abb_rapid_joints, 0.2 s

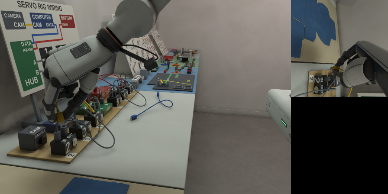R joints -21 28 105 4 -2 -43, 725 244 136, 42 -26 -87, 61 79 6, 0, tips 31 64 174, 31 95 180, 8 53 98, -14 52 85, -30 52 79. Torso joints 584. Base. Camera 402 775 344, 21 -94 -28, -98 -22 1
MoveAbsJ [-21.3,27.7,105.4,3.9,-2.1,-43.0], vmax, fine, tool0;
g_MoveTo 0.0;
Set_thumb [31.5,64.3,173.5];
Set_index [31.2,94.8,179.8];
Set_middle [7.9,52.5,97.7];
Set_ring [-13.9,52.2,85.1];
Set_little [-30.0,52.2,79.4];
Set_torso [584.1];
Set_base [0.0,0.0,0.0];

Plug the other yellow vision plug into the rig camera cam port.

MoveAbsJ [-21.5,27.6,104.1,0.9,0.4,-43.2], vmax, fine, tool0;
Set_thumb [31.6,76.5,168.5];
Set_index [30.3,79.8,176.0];
Set_middle [7.9,52.6,97.7];
Set_ring [-14.0,51.5,85.7];
Set_little [-29.1,52.3,79.4];
